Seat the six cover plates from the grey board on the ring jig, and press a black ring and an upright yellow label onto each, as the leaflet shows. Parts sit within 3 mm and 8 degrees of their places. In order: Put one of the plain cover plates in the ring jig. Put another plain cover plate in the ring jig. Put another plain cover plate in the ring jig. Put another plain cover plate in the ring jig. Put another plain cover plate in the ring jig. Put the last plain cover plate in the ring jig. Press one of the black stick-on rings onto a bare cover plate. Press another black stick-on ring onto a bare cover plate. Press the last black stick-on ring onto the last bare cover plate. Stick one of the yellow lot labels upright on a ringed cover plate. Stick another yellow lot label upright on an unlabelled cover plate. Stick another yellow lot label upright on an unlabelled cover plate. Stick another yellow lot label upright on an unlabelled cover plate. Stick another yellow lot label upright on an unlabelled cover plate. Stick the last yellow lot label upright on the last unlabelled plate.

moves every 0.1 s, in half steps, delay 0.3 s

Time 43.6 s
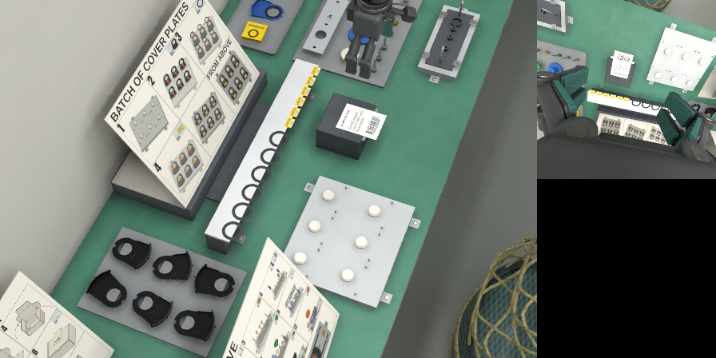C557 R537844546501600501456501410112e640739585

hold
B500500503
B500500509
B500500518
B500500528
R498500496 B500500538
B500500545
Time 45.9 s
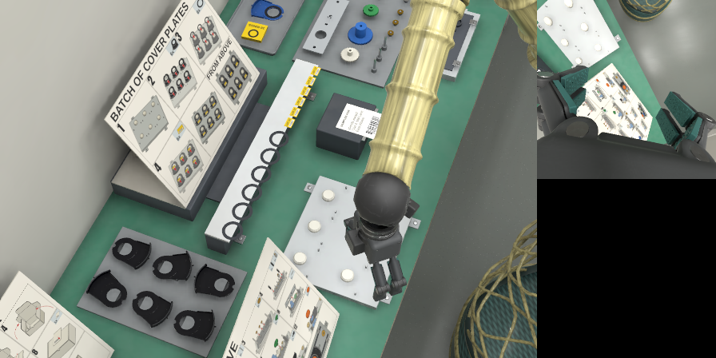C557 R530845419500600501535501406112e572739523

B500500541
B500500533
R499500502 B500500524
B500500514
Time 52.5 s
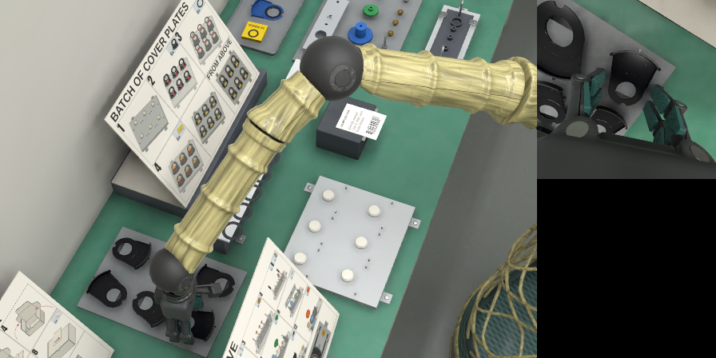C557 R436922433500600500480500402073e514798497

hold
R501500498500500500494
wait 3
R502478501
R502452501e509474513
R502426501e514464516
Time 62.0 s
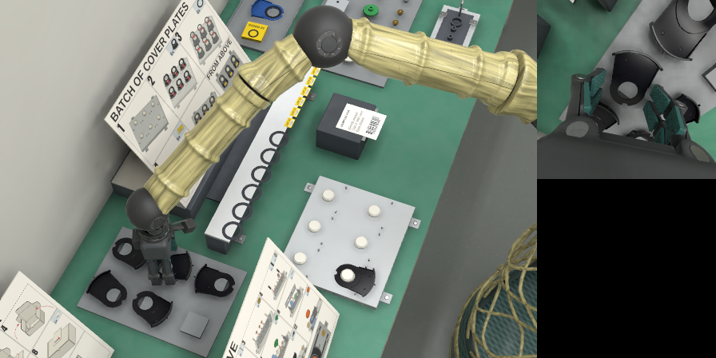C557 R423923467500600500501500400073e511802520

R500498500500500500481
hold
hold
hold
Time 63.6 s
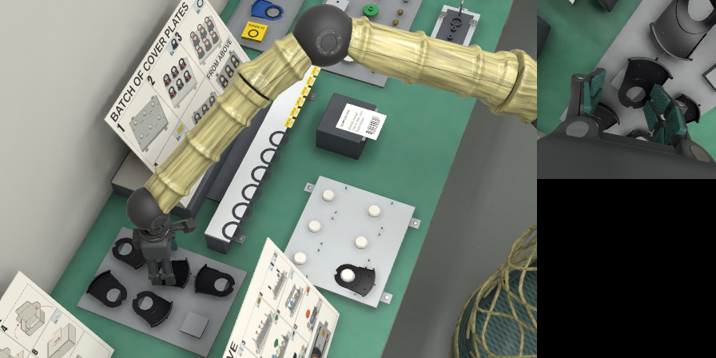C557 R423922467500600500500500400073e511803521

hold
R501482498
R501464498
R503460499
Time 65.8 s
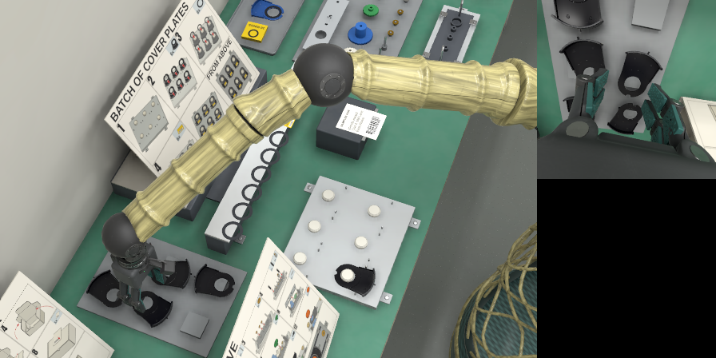C557 R414914447501600500446501416066e510806498

hold
hold
R502498501
hold
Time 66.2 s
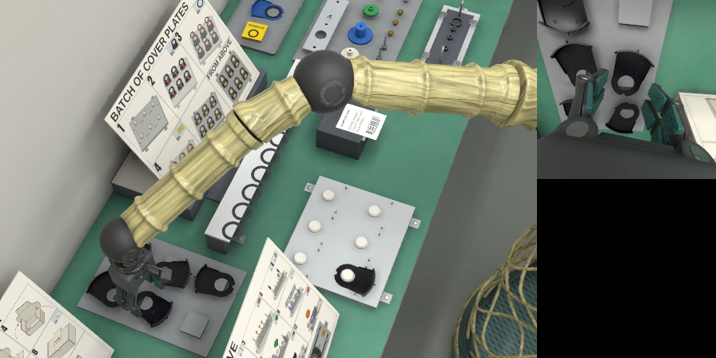C557 R413914445500600500442500418066e510806497

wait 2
R500514500
R499528502
R499532502
R500524500
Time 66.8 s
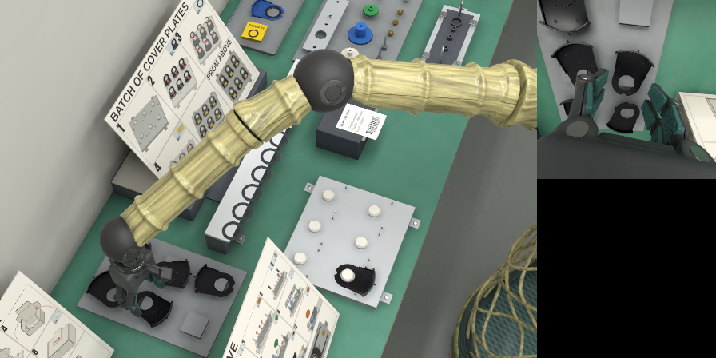C557 R413913445500600500442500418066e510806497

R503520499
R503518499
hold
R500502500
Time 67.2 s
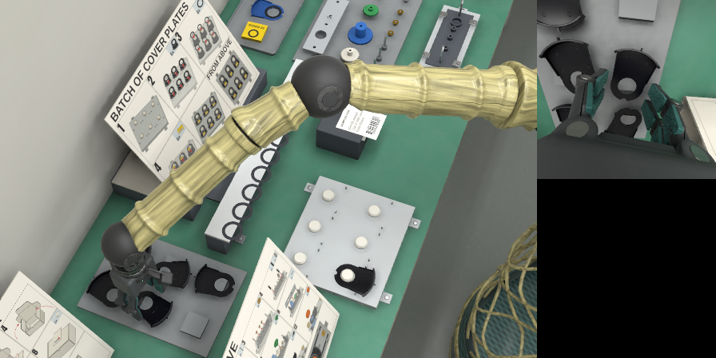C557 R413920446500600500442500418066e509810496

R500498500500502500488
hold
hold
hold
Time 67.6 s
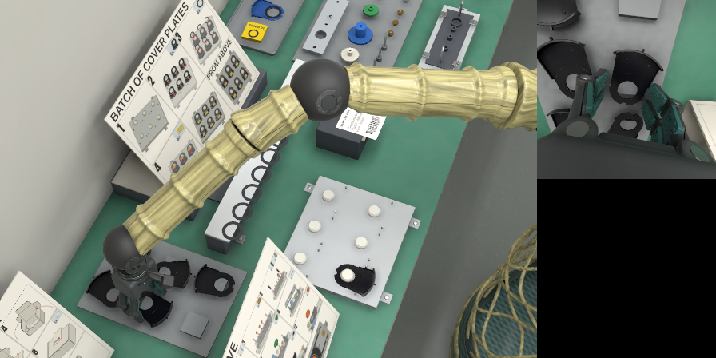C557 R413922446500600500442500418066e509811496

hold
R501500498500500500495
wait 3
R502476501
R502452501
R503426499
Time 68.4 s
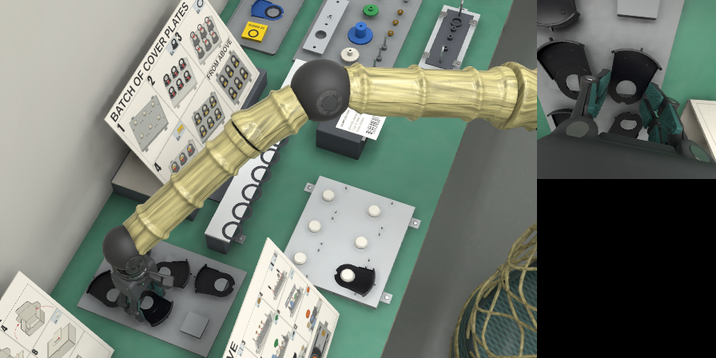C557 R413922446500600500442500419059e509811495

R507420500e512458515
R521430511500498500500e517446530
R544452528501496498500e523436546
R573474546501494498500e530424564
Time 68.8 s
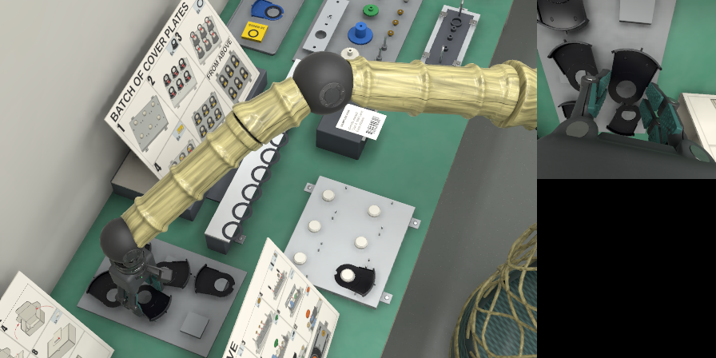C557 R413913446500600500441500419059e511806497

R595490560500494500500e538418578
R606500565500494500500e542424583
R608500566501494498500e543432577
R608502566502492497500e545438571
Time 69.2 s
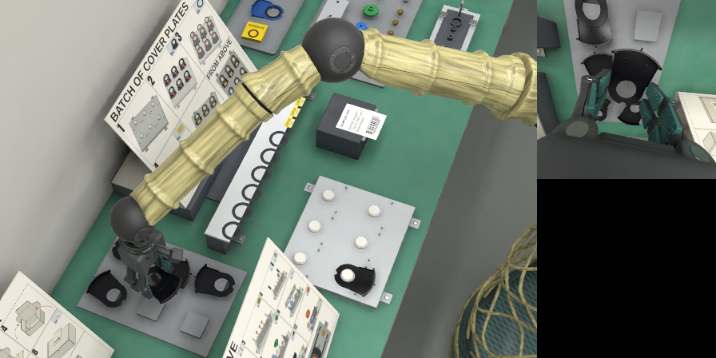C557 R422902452500600500444500417059e516791506

R605502566501494498500e546444569
R606500567501494498500e549448569
R606500567501494498500e552450564
R606502567501492498500e552454559
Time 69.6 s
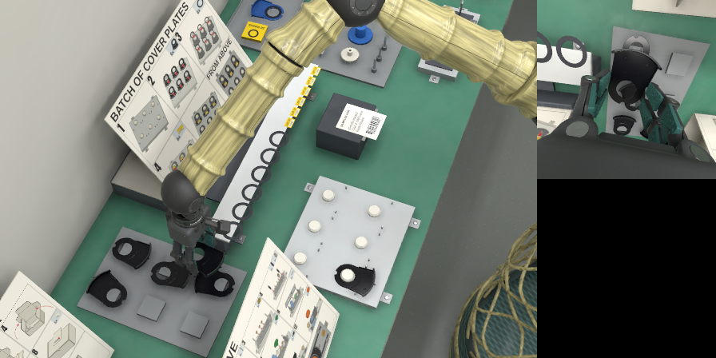C557 R445903466499600500448499415059e526775524

R606502567501492498500e554458558
R606500567502494497500e556460554
R605500566502494497500e556462550
R605502566501494498500e558462546
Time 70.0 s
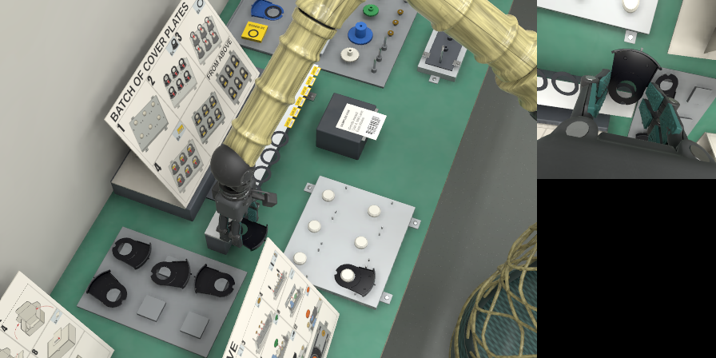C557 R468903480499600499452499412059e537764538

R604502568503494499500e560462543
R604502568503494499500e563466540
R597508564501494498500
R576530548501494498500
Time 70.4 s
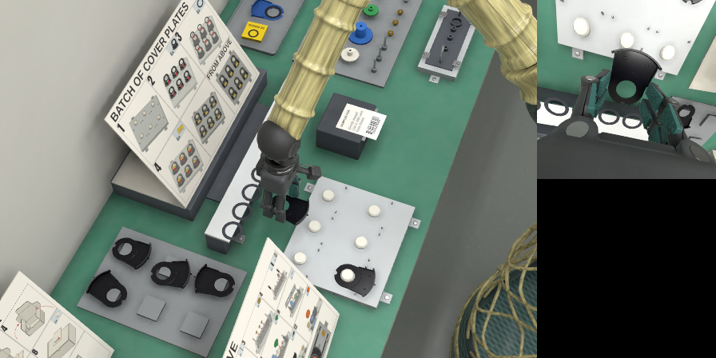C557 R491903495500600499457499410059e550755550

R551550532
R523556517e468512472
R507544504e466516476
R502526501e477512483
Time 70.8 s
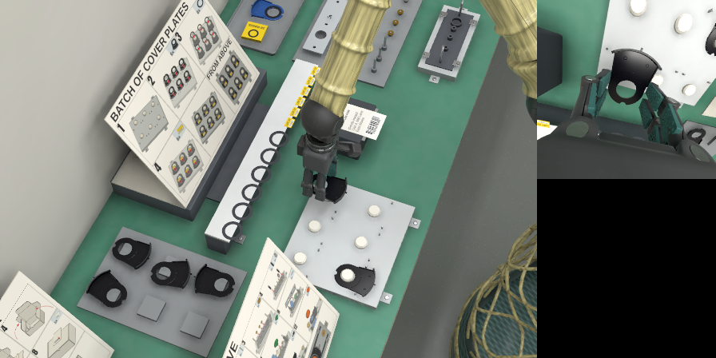C557 R512906508499600499461499408059e561749556

R502510501
R500502500
hold
R499500497
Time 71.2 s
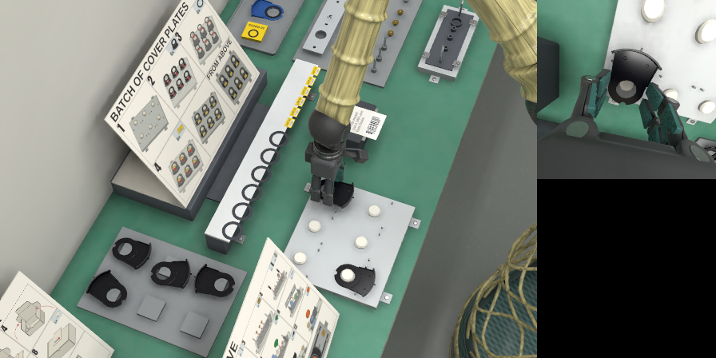C557 R515916510500600500461500408059e555752551

hold
hold
R502498501
hold
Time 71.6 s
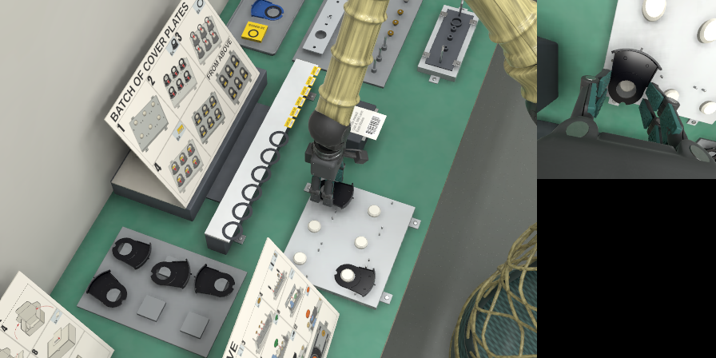C557 R515916510500600500461500408059e554752550

hold
R504514498500498500500
R504526498500496500500
R501528498
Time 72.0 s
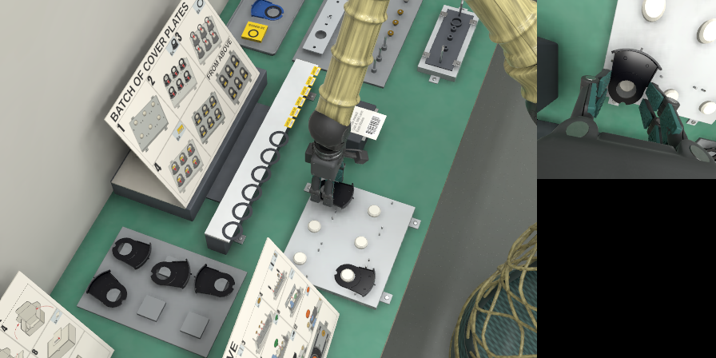C557 R515916510500600500461500408059e555752550

R501522498
R503512499
R503502499500500500514
hold
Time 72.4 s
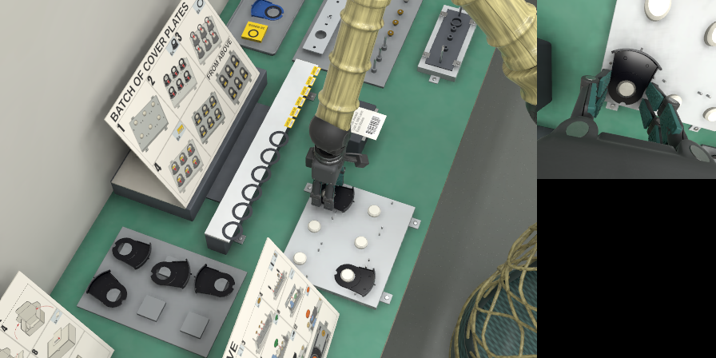C557 R515920509500600500463500407059e551754547

hold
R500500500
hold
hold
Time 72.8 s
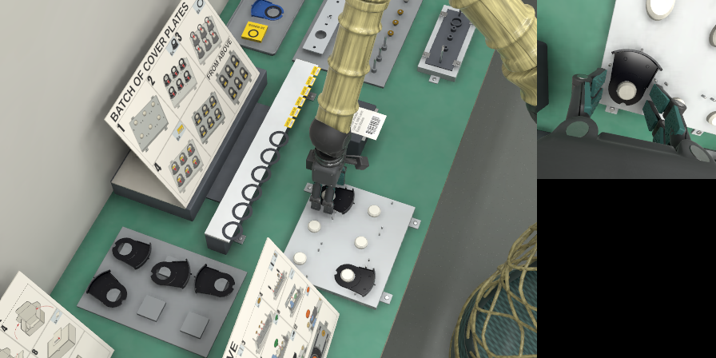C557 R516922510501600500463500407073e549754545

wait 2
R501476498e519490519
R501452498e539480536
R502432501e555474547
R497424498e562474551
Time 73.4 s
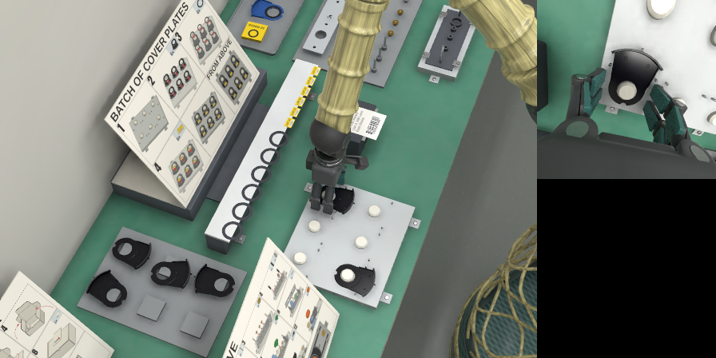C557 R515922510500600500463500407073e549754545

R479432489502498501500e543488541
R456452477500496500500
R425476462501492498500
R400492449501492498500e442538487
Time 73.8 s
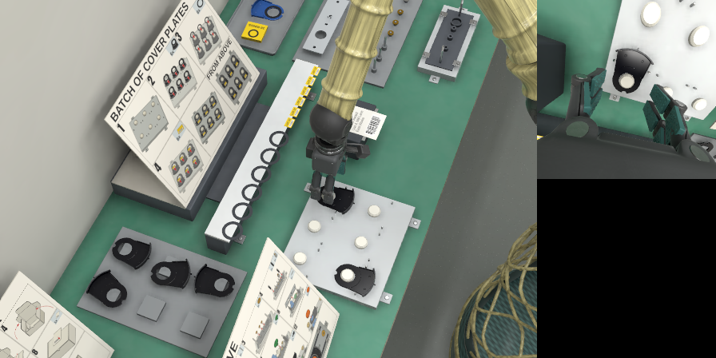C557 R515909509500600500463500407073e561749555

R392498443500492500500e434546482
R391498445499490502500e436548478
R391496445499490502500e437548472
R392498443499490502500e436548467
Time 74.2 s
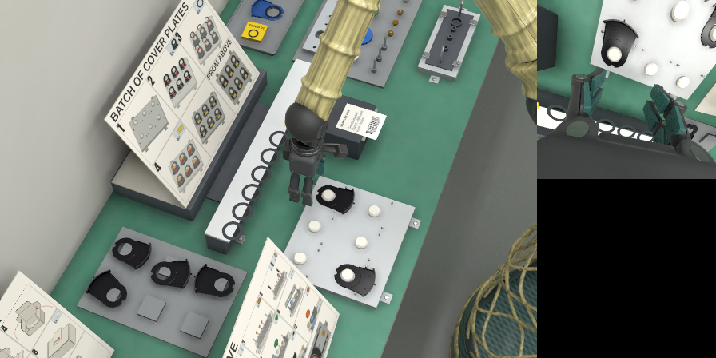C557 R500902502501600501467501405073e556753556

R392498443499490502500e439546461
R391498445499490502500e441548455
R391498445499490502500e443552452
R390498442498490503500e444552446
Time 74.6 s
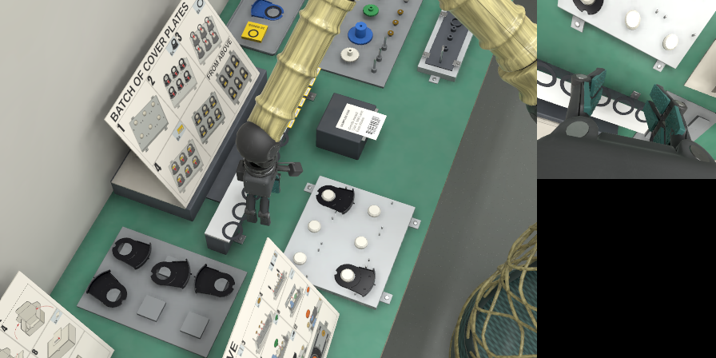C557 R476902490501600501474501403073e542764550

R390498442498492503500e448554441
R391498445501490503500e448558436
R394502447501490503500
R398508447498492503500
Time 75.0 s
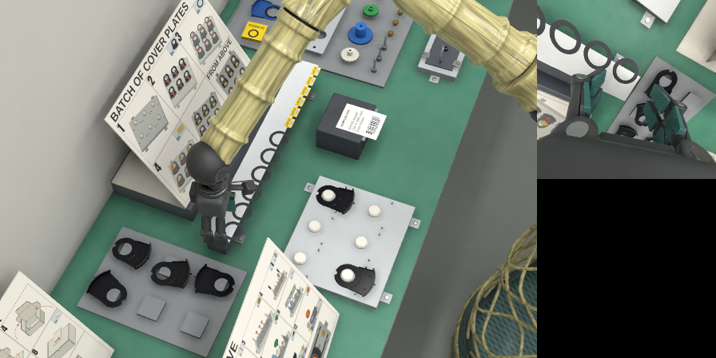C557 R452901478501600500482500402073e529775540

R422530458498494503500
R449550475501496503500
R474552488
R493542493499498502500e489528495
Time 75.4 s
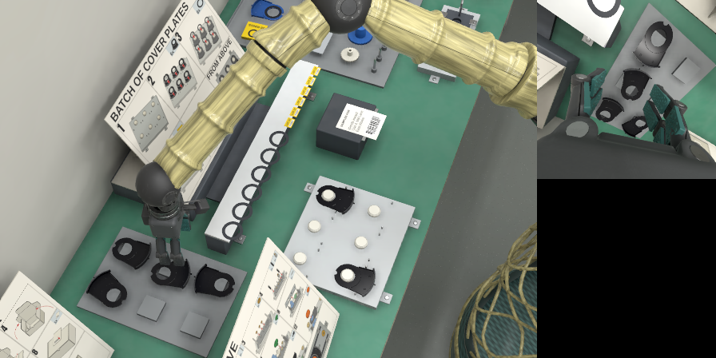C557 R429902467501600500488500401073e518788525

R502526497
R503512499
hold
R502500501
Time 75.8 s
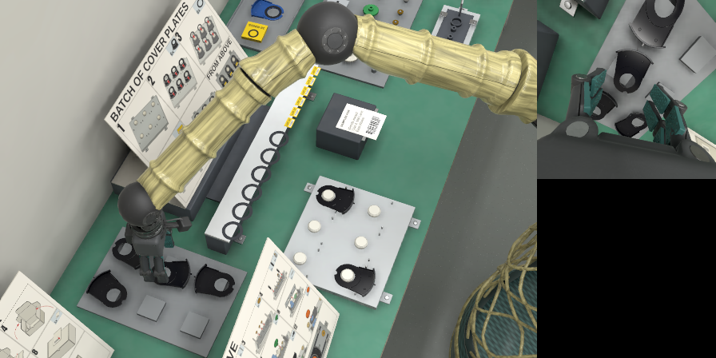C557 R422912463501600500491500400073e513798518

hold
hold
hold
R501518498
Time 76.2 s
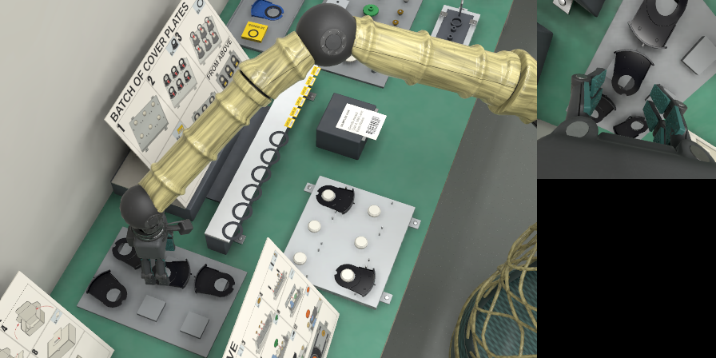C557 R422914463501600500491500400073e513799518

R500536500
R500542500
R500534500
R503516499
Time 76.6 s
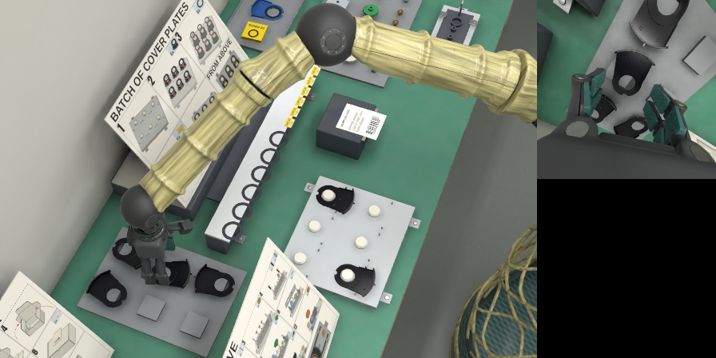C557 R422915463500600500491500400073e512800518

R503504499
hold
R500500500501500503481
hold
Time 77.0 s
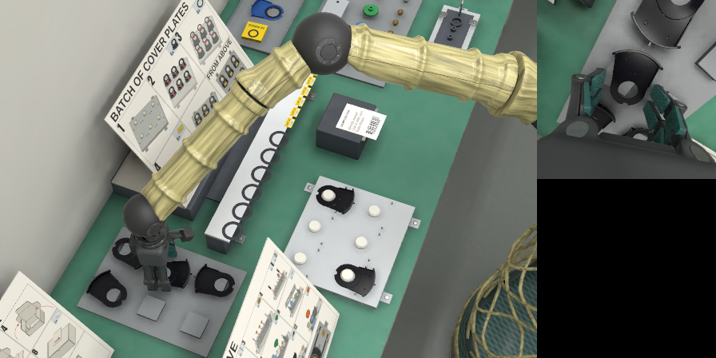C557 R422922464501600500491500400073e511803517

R503498499500500500500
R503498499
hold
hold
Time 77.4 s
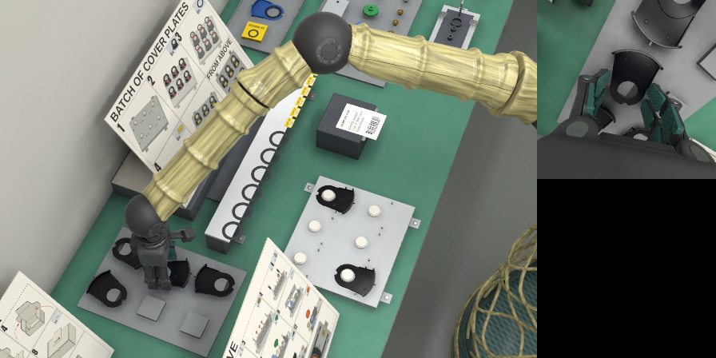C557 R422922464499600500491500400059e511803517

hold
R501476498
R501450498e509478513
R503426499
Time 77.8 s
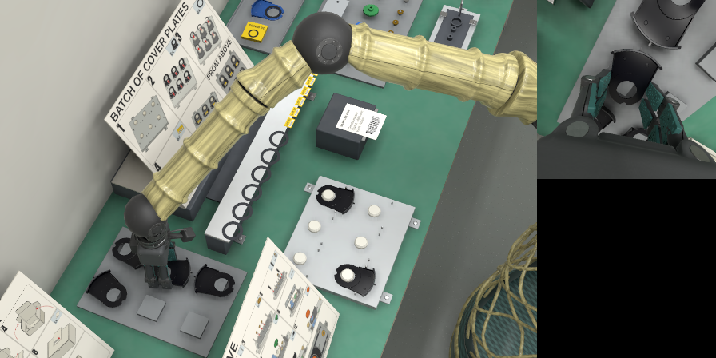C557 R422922464500600500491500400059e511803517

R509418501
R531430503500502500500
R560452507501506498500
R594476512501508498500e539436543
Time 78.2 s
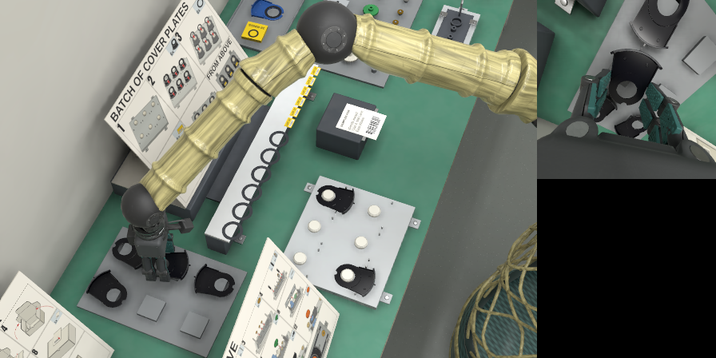C557 R422911464500600500491500400059e513798519

R616492514500510500500e546432548
R627500516501510498500e549432543
R630500516501510498500e550434534
R630502516501510498500e549436527
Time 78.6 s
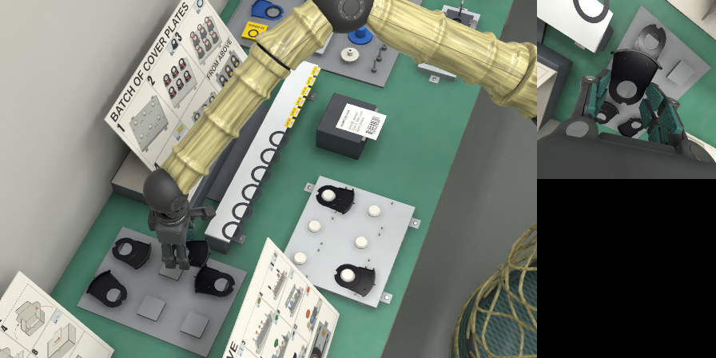C557 R437903466499600500486500401059e520785526

R629502518499512497500e551440520
R629502518499512497500e551442513
R629502518501510498500e553444505
R627502516502510497500e553444498
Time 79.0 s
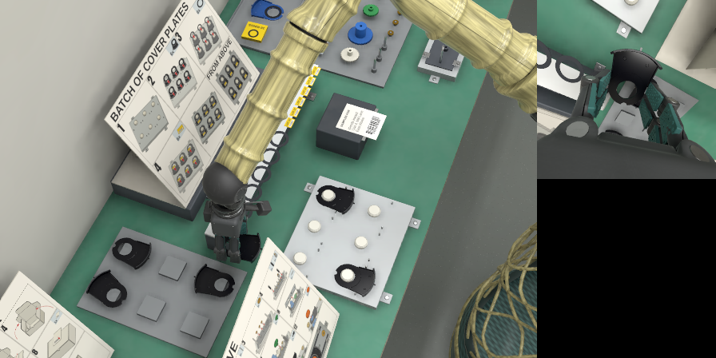C557 R465903469499600500478500402059e531770533

R627502516502510497500e553446491
R629502518501510498500e555444485
R629502518501512498500e556446479
R629502518501512498500e556448472
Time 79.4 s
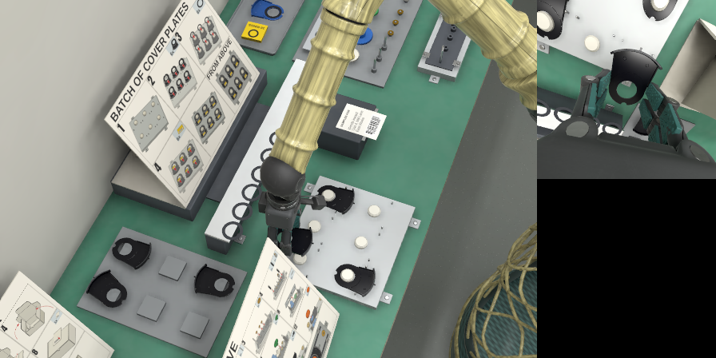C557 R493903473499600500470500404059e543757535

R621508515501510498500e551456461
R594528512501508498500
R564550507
R531556503499502497500
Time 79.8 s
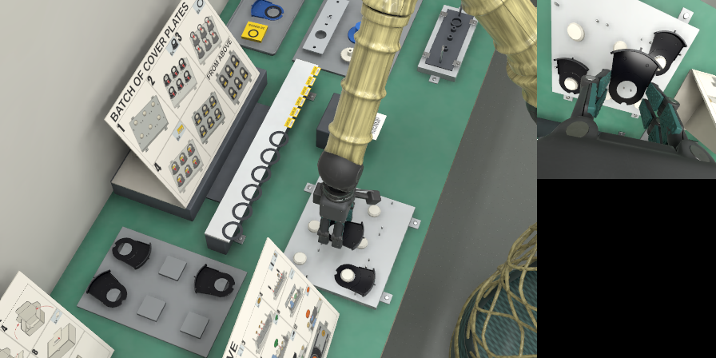C557 R521903477499600500463500407059e556744529

R509548501
R502528501
R502512501
hold
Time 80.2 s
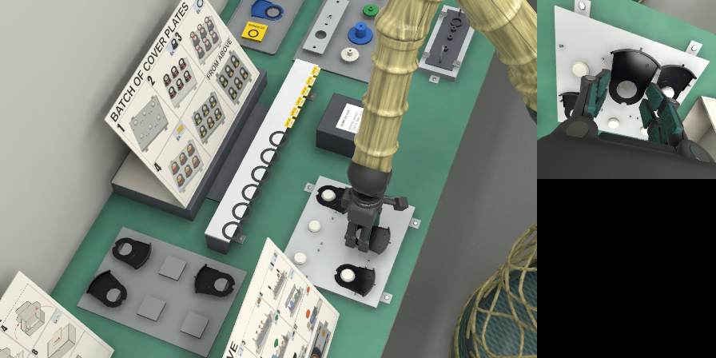C557 R532913478500600500460500408059e557742514

R499500497
hold
hold
R502498501
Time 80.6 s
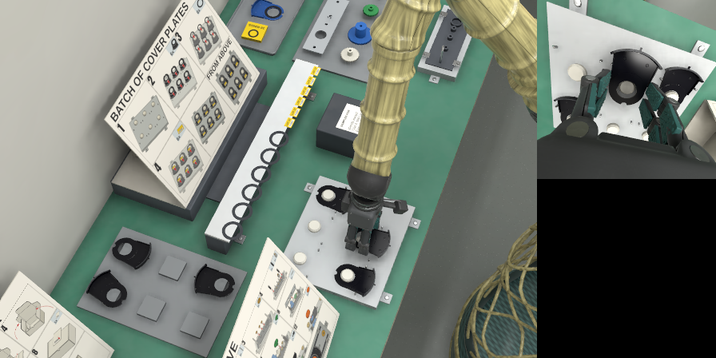C557 R532916478500600500460500408059e554744510

hold
hold
hold
R498514499
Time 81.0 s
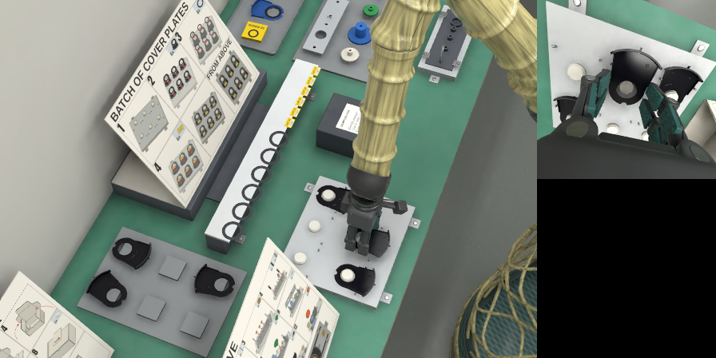C557 R532916478500600500460500408059e554744510

R497526501
R497528501
R500522500
R503512499
R502504501502500501514
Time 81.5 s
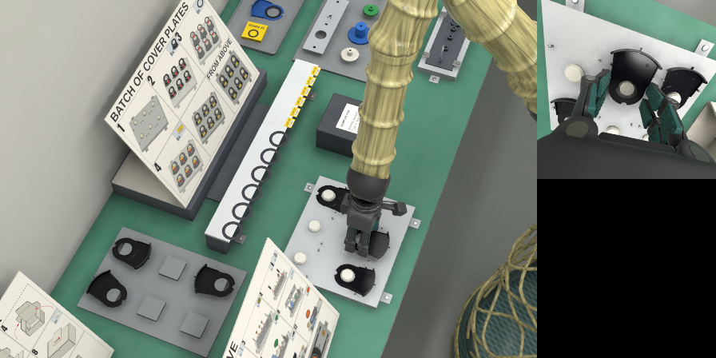C557 R532919478500600500460500408059e552746507

hold
hold
hold
hold
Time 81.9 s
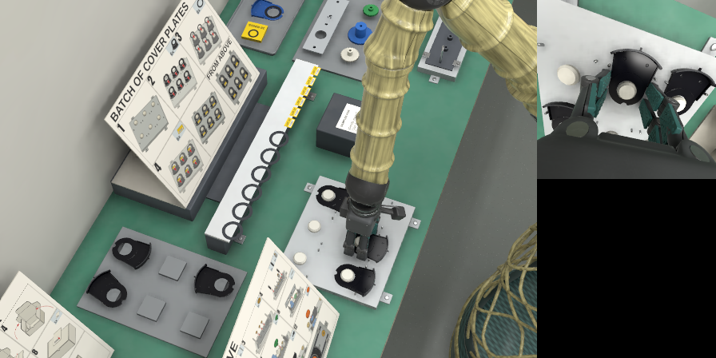C557 R532922478500600500460500408061e551747502

hold
R501478498e510488540
R501452498e526476571
R499430502e543466589
R496422500
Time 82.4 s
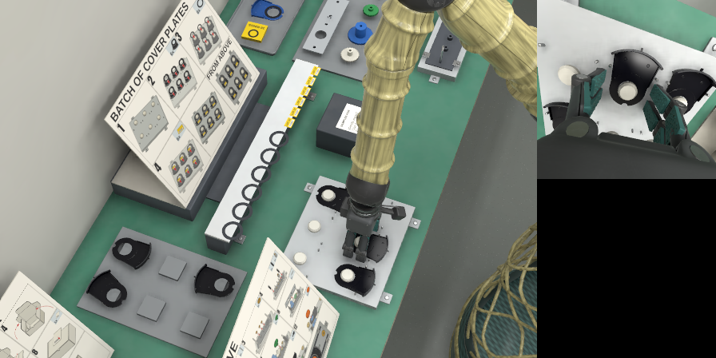C557 R532922479500600501460500408073e551747501

R475434498
R448452500
R413476499e477526563
R387492499500502500500
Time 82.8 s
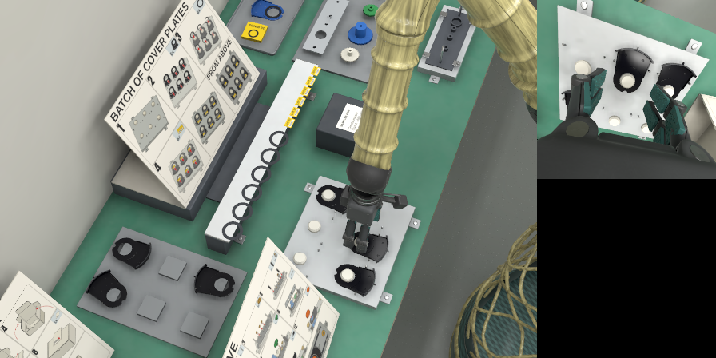C557 R532909478500600500460500408073e559741519

R377500500
R378498498e448548526
R378498498499502502500
R377498500
